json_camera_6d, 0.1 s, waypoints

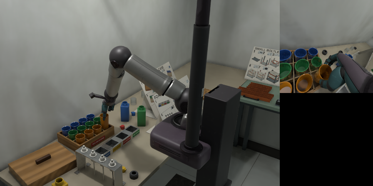R -216 137 1776, -17 90 41, -9 -43 90, 46, tips 15 16 124, 24 76 125, 6 77 125, -11 43 56, -22 42 51. Base. Camera 1026, 0 -90 -43
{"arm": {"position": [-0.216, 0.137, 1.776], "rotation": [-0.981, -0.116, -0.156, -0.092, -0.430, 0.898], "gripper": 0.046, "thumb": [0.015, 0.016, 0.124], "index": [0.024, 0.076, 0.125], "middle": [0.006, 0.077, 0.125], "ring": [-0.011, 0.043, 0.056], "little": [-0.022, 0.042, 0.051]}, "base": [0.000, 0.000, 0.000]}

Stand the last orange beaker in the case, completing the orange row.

{"arm": {"position": [-0.216, 0.171, 1.791], "rotation": [-0.981, -0.119, -0.155, -0.090, -0.427, 0.900], "gripper": 0.031, "thumb": [0.016, 0.032, 0.122], "index": [0.023, 0.068, 0.124], "middle": [0.006, 0.068, 0.123], "ring": [-0.011, 0.043, 0.056], "little": [-0.021, 0.040, 0.052]}, "base": [0.000, 0.000, 0.000]}
